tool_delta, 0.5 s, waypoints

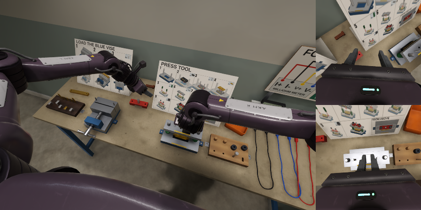R 138 594 344, 16 87 47, 95 0 -32, 13. L -58 576 534, 46 84 28, 52 -1 -85, 63. Base. Camera 1618, 0 80 60, 100 0 0

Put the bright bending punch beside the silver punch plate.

R494499510500500500487 L500500500 B500500500
